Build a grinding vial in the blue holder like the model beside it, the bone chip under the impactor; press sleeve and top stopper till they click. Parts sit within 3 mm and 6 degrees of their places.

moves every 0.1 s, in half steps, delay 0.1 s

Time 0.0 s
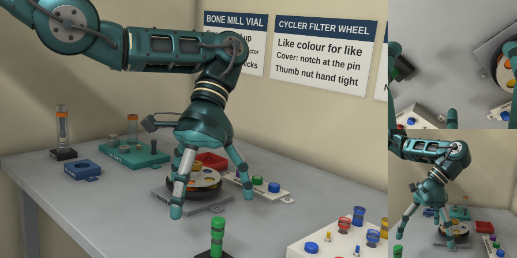C516 R505574419500600500546500589148t500416653i573542653m427542653e451505415

hold
R506488501498496501500t500506500i495497500m505497500
R512472503494490505500t500512500i490494500m510494500
R519456506492484509500t500511500i490494500m510494500
R522444509490478510500t500509500i491495500m509495500
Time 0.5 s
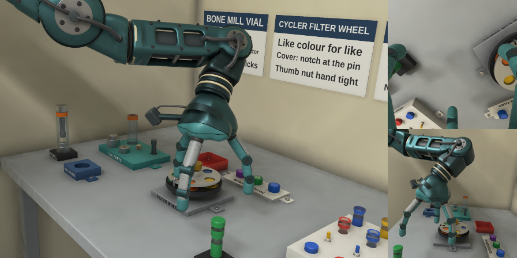C516 R507570419498600497541504591134t500424653i565538653m435538653e453502416

R519436516490472510500t500506500i491495500m509495500
R516434528493468510500t500505500i491495500m509495500
R509440546497464510500t500505500i491495500m509495500
R503448565500460507500t500507500i491495500m509495500
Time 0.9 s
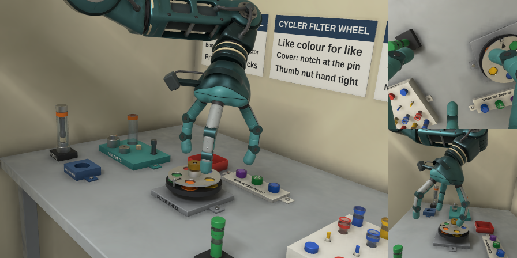C516 R511556424491599490520511597112t500433653i555532653m445532653e458491422

R494460586505456506500t500508500i491495500m509495500
R481474603508450507500t500508500i490494500m510494500
R467484611509446506500t500508500i490494500m510494500
R457492614509442506500t500508500i490494500m510494500
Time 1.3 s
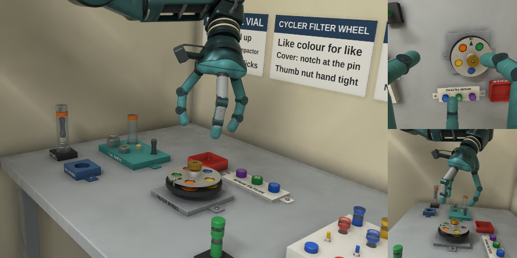C516 R508549443490599490484508598090t500442653i544526653m456526653e455488432

R449496609509440506500t500508500i490494500m510494500
R444498606508440504500t500508500i489494500m511494500
R437500603507438502500t500511500i490494500m510494500
R430502604507436500500t500512500i495497500m505497500
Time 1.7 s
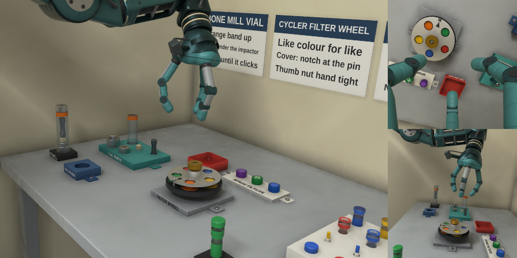C516 R497548467490599491442501582065t500452653i532519653m468519653e444495442

R421508602509434498500t500512500i496498500m504498500
R414514600510430500500t500506499i498499499m502499499
R411520595510428500500t500511497i484491494m516491494
R410526591510430497500t500503500i499499500m501499500
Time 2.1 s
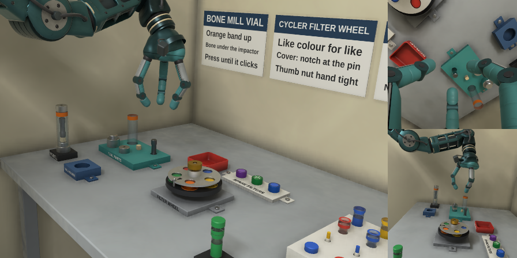C516 R479550489494600493409498542049t500464652i527516652m473516652e429504449

R411528582510434497500t500506499i494496498m506496498
R417528573509438498500t500500501i507504502m493504502
R426526562506446498500
R435524550506454498500
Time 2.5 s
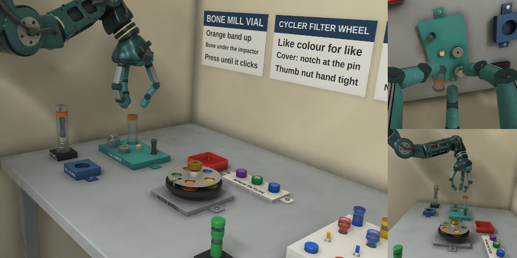C516 R461556507499600498400499494038t500470652i523513651m477513651e416511450

R456516532506470498500
R482506513
hold
hold
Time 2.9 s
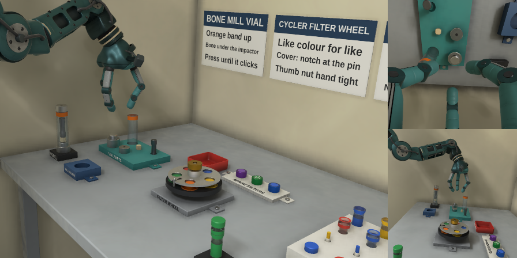C516 R453559513500600500403500476044t500469652i526515652m474515652e410514449

R502500499500500500500
hold
R496510501500506500500
R490522503500518500500
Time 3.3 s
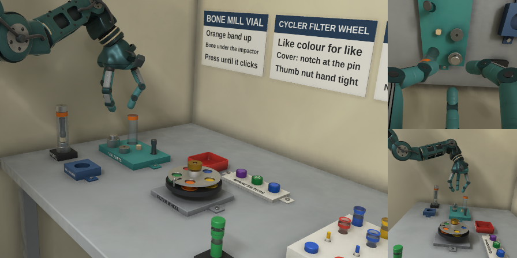C516 R453559513500600500403500477045t500469652i526515652m474515652e410514449

R486540505500526500500
R485560506500526500500
R489570505500520500500
R497572502
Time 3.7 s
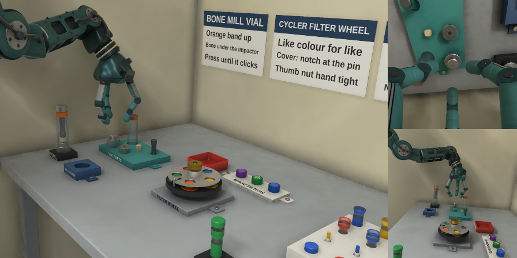C516 R450569514500600500400500494045t500469652i526515652m474515652e409513451

R500562500
R499546498
R500524500
R500508500
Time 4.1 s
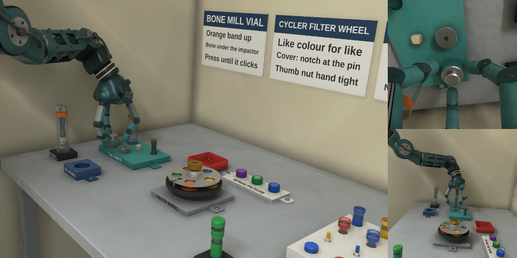C516 R450581514500600500400500496045t500469652i526515652m473515652e409512452

hold
R500500500
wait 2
R500500500t500504500i497498500m503498500
R500502500
R500504500t500504500
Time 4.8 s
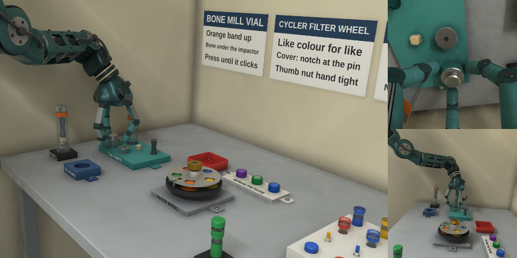C516 R450582514500600500400500496042t500471652i525515652m475515652e409512452

Rt500504500i497498500m503498500
Rt500504500i497498500m503498500
Rt500504500
Rt500504500i497498500m503498500
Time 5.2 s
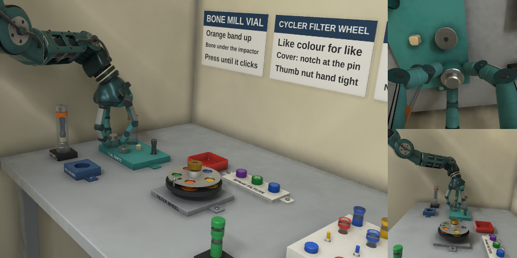C516 R450582514500600500400500496033t500476652i522513652m478513652e409512453

Rt500504500i497498500m501500500
R499492498t500501500i500500501
R498480494t500508496i490494495m511494495
R495476479500496500500t500516492i480488488m521488488
R489482458500492500500t500520490i475486484m525485485
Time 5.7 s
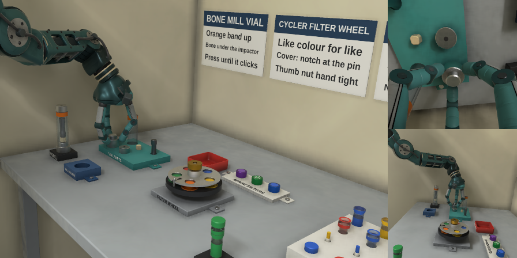C516 R450580513500600500400500496029t500479652i520512652m479512652e408513452

R483492436498488501500t500514493i483490490m518490490
R478500419498484501500t500509496i488493493m514492492
R475502409500482500500t500507498i493496498m510494495
R474500407500482500500t500508497i491495497m511493494
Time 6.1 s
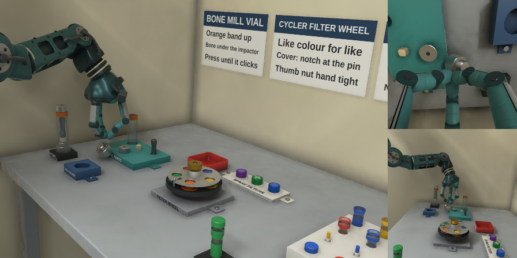C516 R446578501500600500401500488000t500491646i505503644m493504646e404524438

R475500412498484501500t500494506i508505509m494504507
R480500425498486501500t500496505i507504508m495503506
R489500458t500498504i505503506m497502505
Rt500503501i499499502m502499502
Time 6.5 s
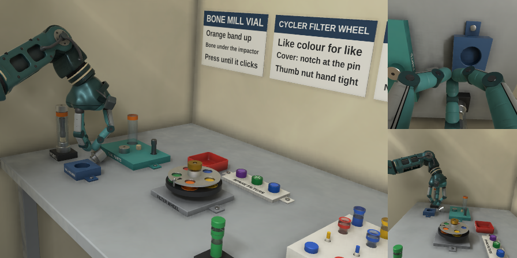C516 R441578482500600500403500476006t500488651i509505651m490506651e398534419

Rt500505500i496498500m504498500
R501500502500500500500t500506500i495497500m505497500
Rt500505500i495497500m505497500
R499500498t500503499i496498498m504498498
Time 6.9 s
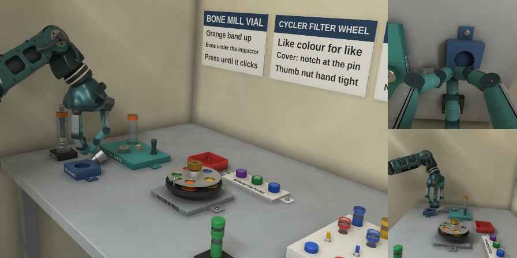C516 R441578481500600500403500475001t500492653i508505653m491505653e397534418

Rt500505497i494496496m506496496
Rt500506497i493496496m507496496
hold
R501500502500498500500t500505498i495497497m505497497
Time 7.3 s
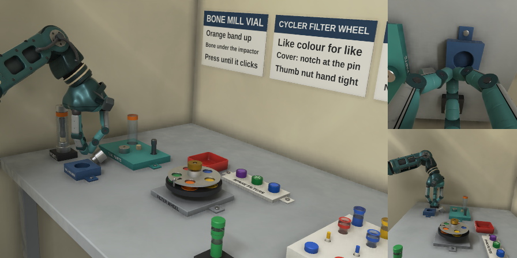C516 R441578481500600500403500475000t500493653i507504653m493504653e397534417

R502498506500494500500t500496499i502501499m498501499
R504496512500490500500t500483500i514508500m486508500
R507494520500484500500t500479500i520511500m481511500
R507494527500476500500t500480500m482510500
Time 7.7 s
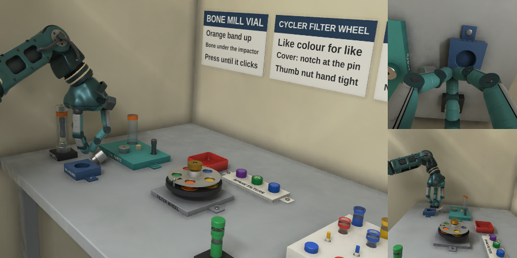C516 R441577482500600500404500471006t500488653i509505652m490506652e397534418

R511496532500472500500
R511498532500472500500
R510498530500472500500t500499500
R507500527500476500500
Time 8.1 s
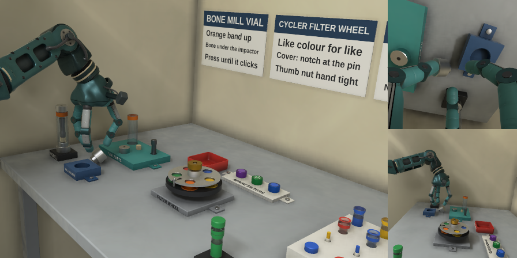C516 R443577488500600500412500453045t500469653i526515653m473515652e400533422

R505500521500482500500
R504500512500488500500
hold
hold
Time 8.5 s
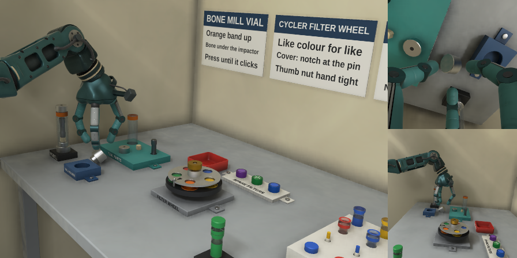C516 R445577493500600499420500440046t500469653i527516653m473516652e401531425

R500510500
R498524501
R499534498
R499538498
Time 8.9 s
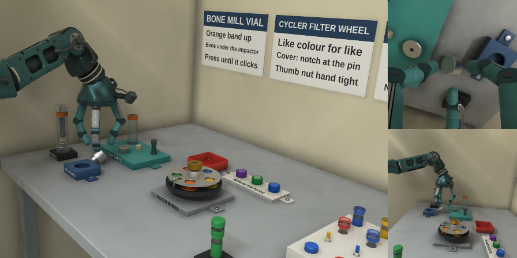C516 R445579493500600499420500440046t500469653i527516653m473516652e401531424

R500530500
R500520500t500503500i497498500m502499500
R500510500t500505500i495497500m504498500
R500506500t500505500
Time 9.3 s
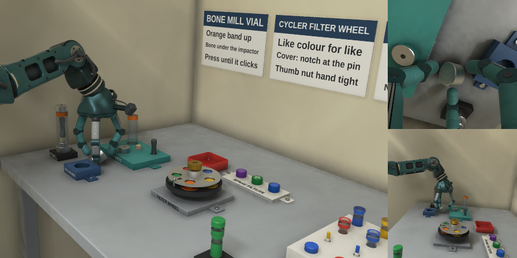C516 R444585493500600499420500440045t500469653i527515653m473516652e401532424

R500502500t500505500i495497500m504498500
Rt500505500i495497500m504498500
Rt500506500i495497500m504498500
Rt500503499i495497498m504498499
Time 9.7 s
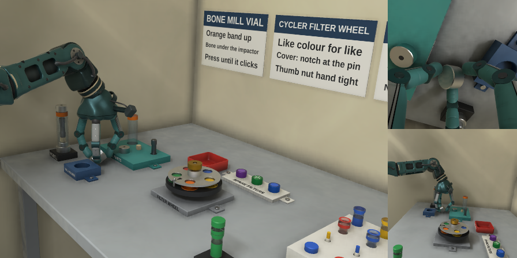C516 R444586493500600499420500440034t500475653i521512653m477513653e401532424

Rt500509495i487493493m512493494
Rt500515492i480488488m520488489
Rt500517492i479488488m522488488
R500498500m519489490
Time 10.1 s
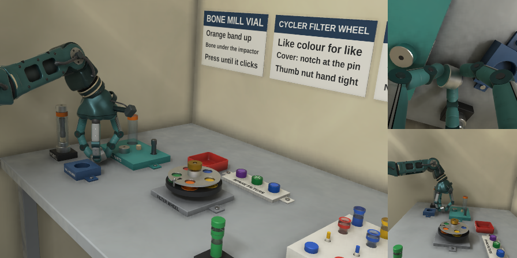C516 R444586493500600499420500440027t500478652i518510651m479512651e401532424

R500484500i482490490
R500470500t500515493
R502460499503502500500
R502458496501506502500
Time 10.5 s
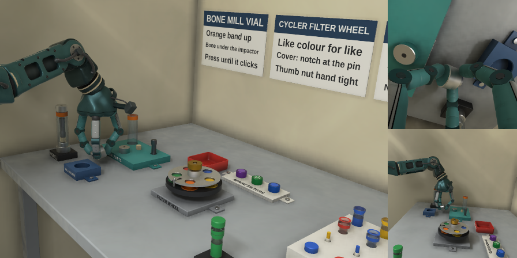C516 R444583493500600499420500440026t500478651i517510651m480512651e401532424

R504472495500510500500
R506488495500514500500
R508496491500518500500
R511498487500522500500
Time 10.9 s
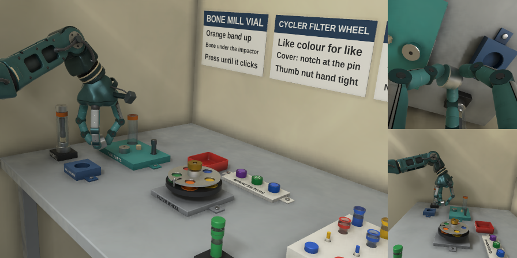C516 R445577492500600500416500446026t500478651i517510651m480512651e401532424

R511498485499526498500
R511500482499530498500
R513498483500532500500
R514498482500534500500
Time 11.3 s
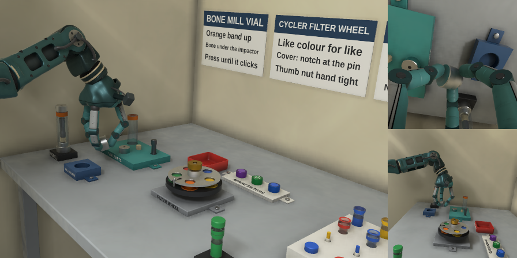C516 R448577489500600500407500463026t500478651i517510651m480512651e402531424

R514498482500536500500
R516500481500536500500
R516500481500536500500
R515498479498538501500m518488490
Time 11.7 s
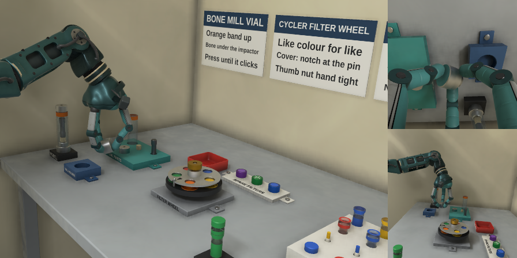C516 R451577485500600500401500489026t500478651i517510651m480512651e403531425

R516498478498538501500m518488490
R516498478499536498500m518488490
R515498479499536498500m518488490
R514500482500534500500m518488490
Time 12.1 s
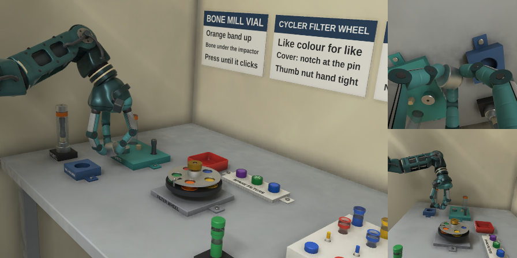C516 R454577480500600500402500517026t500478651i517510651m480512651e405530427

R513504483500532500500m518488490
R513510483500530500500m518487490
R511514485500528500500m518487490
R509520486500524500500i483490491m518487490
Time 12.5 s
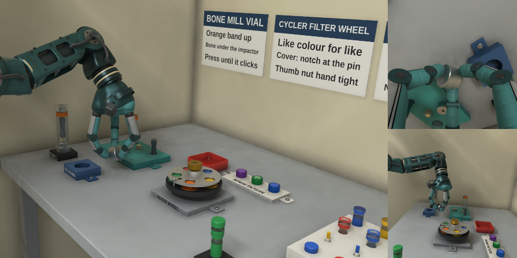C516 R457579476500600500409500541026t500478651i517510651m480512651e407529428

R509522488500520500500m518487490
R506520491500516500500m518487490
R504516495500512500500m518487490
R502512496m518487490
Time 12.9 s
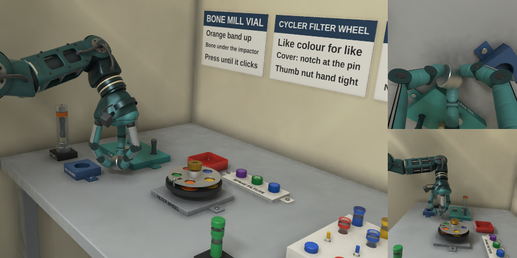C516 R459583474500600500417500555026t500478651i517510651m480512651e408528428

R502510499500502500500m518487490
R500510500t500512495i487492493m514490493
Rt500504498i495497498m505496498
R500500500t500499500i501500500m499500500
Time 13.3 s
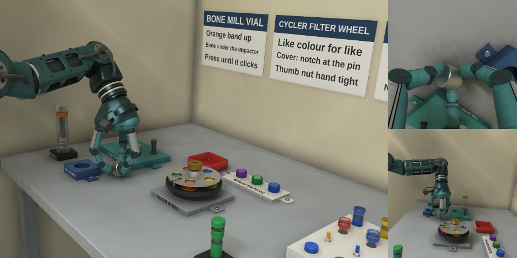C516 R460586473500600500418500558027t500478651i517510651m480512651e409528428

Rt500499500i501501500
Rt500498500i502501500m499501500
Rt500498500i502501500m498501500
Rt500494500i506504500m495503500
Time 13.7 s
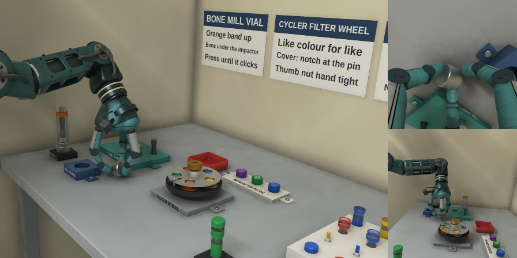C516 R460586473500600500418500558032t500476652i520511652m478513652e409528428

Rt500492500i508505500m492504500
Ri507504501m494503501
Ri505503501m497502501
hold
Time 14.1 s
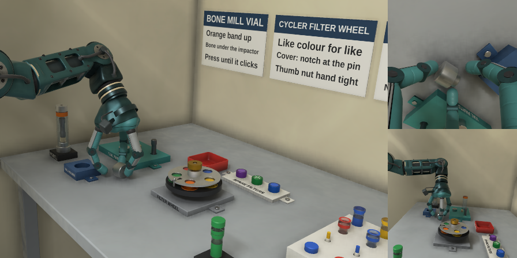C516 R460586473500600500418500558047t500468652i527516652m471517652e409528428

hold
R500494500t500499501
R500486500
R500476500
R500472500t500503500i498499500m503499500
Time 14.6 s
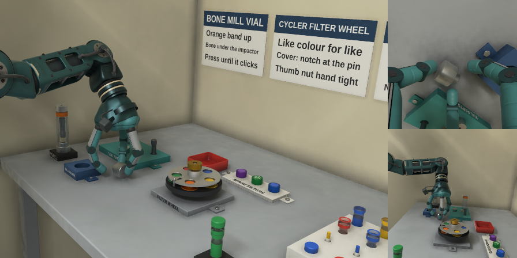C516 R460585473500600500418500558050t500467653i528516652m471517653e409528428

R502470499500492500500t500509500i493496500m507496500
R505474496500482500500t500513500i490494500m511494500
R506484495500474500500t500513500i489494500m511494500
R508492494500466500500i490494500m510494500
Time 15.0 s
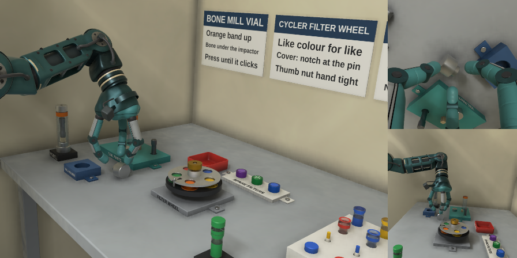C516 R460579473500600500415500552037t500474653i523514653m476514653e409528428

R510496493500458500500t500505498i493496497m506496497
R510500493500454500500t500502500i498499500m502499500
R510502493500452500500t500503499i497498499m503498499
R511500492500450500500t500508497i490494496m510494496
